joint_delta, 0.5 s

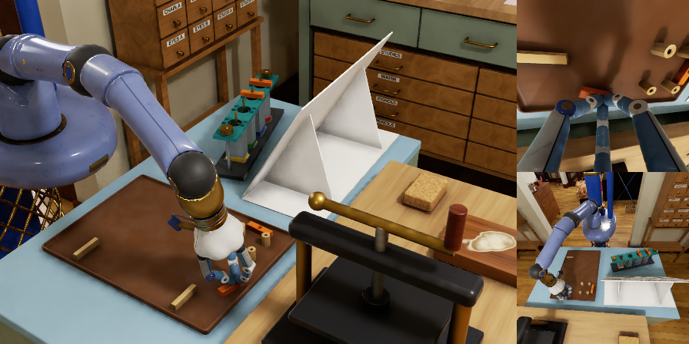R joints 10 71 -15 39 29 71 -89, 713 -105 835, 10 22 -97, 41 88 24, 3, tips 0 -9 146, 9 4 147, -9 5 146. Torso joints 507. Base. Camera 1264 -802 1660, -48 68 -56, 83 56 -3

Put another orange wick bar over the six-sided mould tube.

R492468494530494491511504t500494503i500500500m501500500 B500500500
